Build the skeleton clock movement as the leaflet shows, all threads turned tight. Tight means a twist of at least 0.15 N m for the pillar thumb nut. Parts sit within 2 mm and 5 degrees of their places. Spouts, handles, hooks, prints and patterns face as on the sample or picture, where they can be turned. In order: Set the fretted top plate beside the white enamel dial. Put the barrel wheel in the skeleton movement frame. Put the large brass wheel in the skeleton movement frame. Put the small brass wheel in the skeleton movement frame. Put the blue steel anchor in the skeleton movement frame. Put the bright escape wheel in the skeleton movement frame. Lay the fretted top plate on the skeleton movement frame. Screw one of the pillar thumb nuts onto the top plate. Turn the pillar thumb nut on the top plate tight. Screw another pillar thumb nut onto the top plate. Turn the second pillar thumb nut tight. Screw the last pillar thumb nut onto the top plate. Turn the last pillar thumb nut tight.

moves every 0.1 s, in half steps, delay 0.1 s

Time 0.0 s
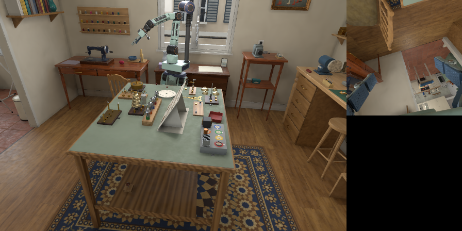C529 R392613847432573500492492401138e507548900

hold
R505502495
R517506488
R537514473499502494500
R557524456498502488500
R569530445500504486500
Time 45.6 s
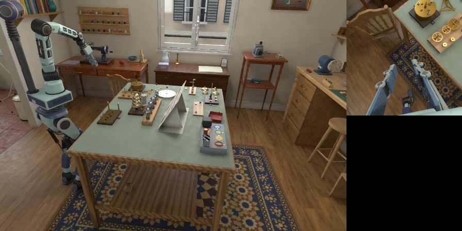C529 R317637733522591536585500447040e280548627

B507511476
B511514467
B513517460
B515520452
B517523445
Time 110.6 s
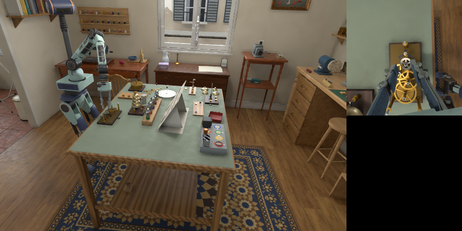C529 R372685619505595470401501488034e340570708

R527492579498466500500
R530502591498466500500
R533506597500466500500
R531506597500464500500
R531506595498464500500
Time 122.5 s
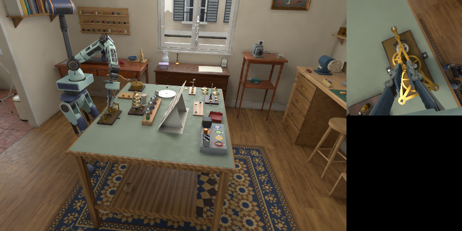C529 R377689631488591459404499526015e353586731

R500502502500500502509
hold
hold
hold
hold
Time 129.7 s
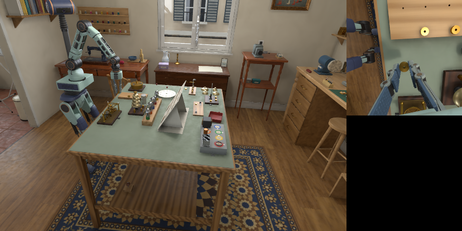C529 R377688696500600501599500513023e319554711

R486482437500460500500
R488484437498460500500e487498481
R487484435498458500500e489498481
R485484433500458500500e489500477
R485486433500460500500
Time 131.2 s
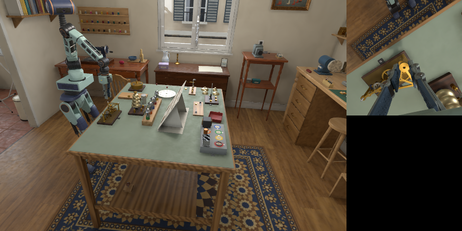C529 R366681650499600500540501592023e301558675

R499516494e495514478
Re499504494
R500500502498500500500
hold
hold
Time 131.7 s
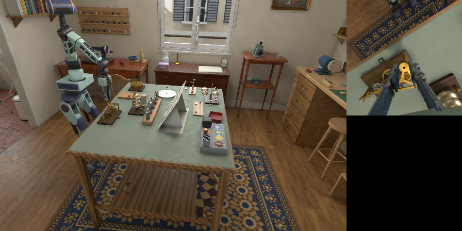C529 R366684649500600500539501592023e299561669

hold
R500504498
R501508496502500500500e496510484
R502510498e493514479
R500508498e494512483
R500508500e496508486
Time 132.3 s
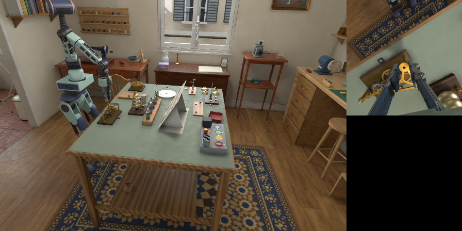C529 R366685648499600500539500592023e299563667

R500508502e496508486
R500500500e500500500
hold
hold
hold
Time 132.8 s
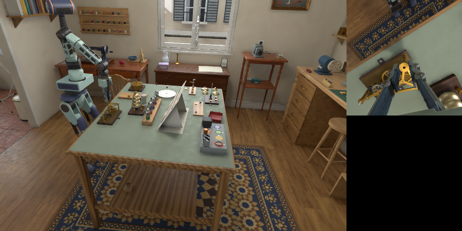C529 R366686648499600500539500592023e298564665

hold
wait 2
R502498500
R502496502e495502495
R500496502e491504493
R496498501498502500500e489502493
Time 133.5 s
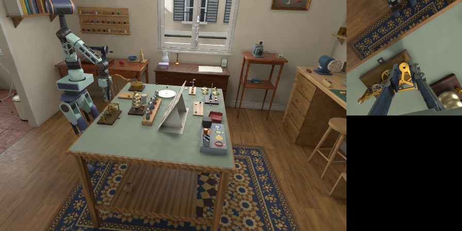C529 R367685648500600500539500592023e298564665

R496502501
R498504500
R498508500
R498510500
R500510500
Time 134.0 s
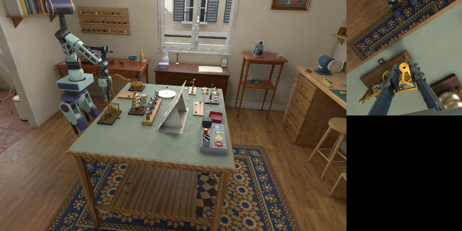C529 R366686648499600499540501592023e297565664

R500510500
R500508500
R500500500
hold
hold
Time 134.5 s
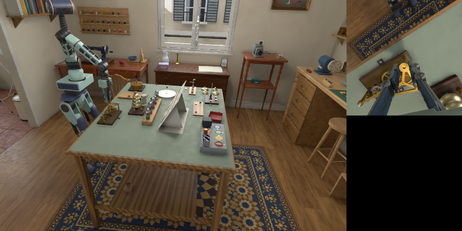C529 R366688648499600499540501592023e297565663

hold
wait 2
R500500500500544500500
R500500500500588500500
R500500500498606500500
R500500500498606500500
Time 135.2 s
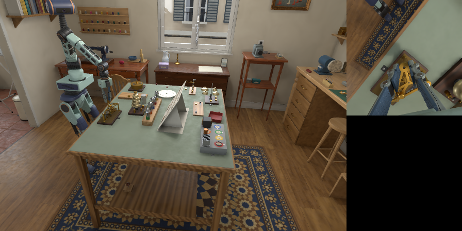C529 R366688648500600500574500567023e299564665

R500500500498604500500
R500500500498604500500
R500500500498606500500
R500500500498604500500
R500500500498606500500
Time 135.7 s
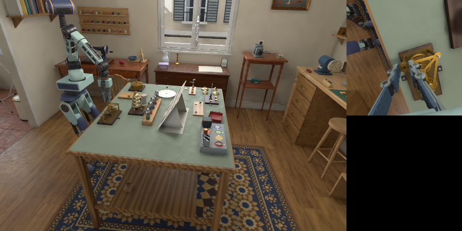C529 R366688648500600500597500474023e305560674

R500500500498606500500
R500500500498606500500
R500500500498606498500
R498500500498606498500
R500500500498604498500
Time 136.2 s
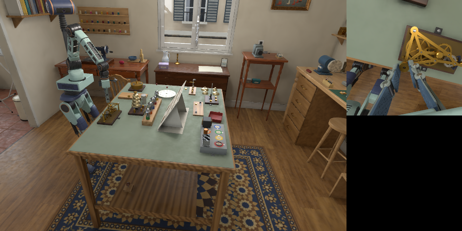C529 R366688648500600499530499405023e310558681

R500500500498606500500
R500500500498604500500
R500500500498606500500e512500515
R500500500498606500500
R498500498500606498500
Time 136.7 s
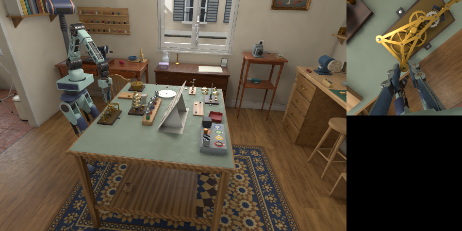C529 R366688649500600499436499423023e314558686

R498500498498604498500
R500500500498606500500
R500500498500606500500
R500500498500604500500
R498500498498606500500
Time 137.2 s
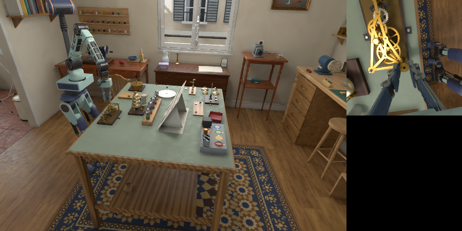C529 R366688649500600500401500512023e318558692

R498500498498606500500
R498500498498608500500
R498500498498606500500
R498500498498604500500
R498500498498604500500
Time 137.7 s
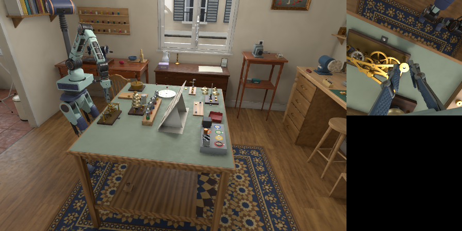C529 R366688649500600500457500590023e324559698

R498500498496604501500
R498500498496606501500
R498500498498608500500
R498500498498604500500
R498500498498598500500
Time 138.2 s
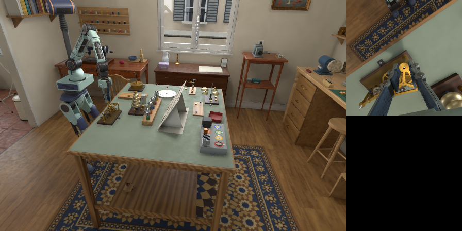C529 R366688649500600500552500586023e329561705

R498500498498562500500e523514525
R500500498498522500500
hold
hold
R500500498500500500510
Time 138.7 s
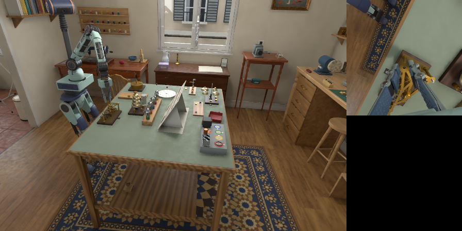C529 R366688649500600499580500560023e334564710

R500500498500500500509
hold
hold
R500500502500476502500
R498500502500432502500
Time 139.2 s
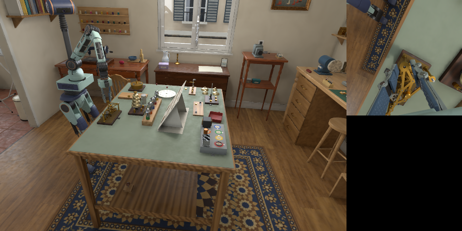C529 R366688648500600499579500562032e334564709

R500500500500404500500
R500500498500396500500
R500500500502394500500
R500500500502392500500
R500500500500396500500
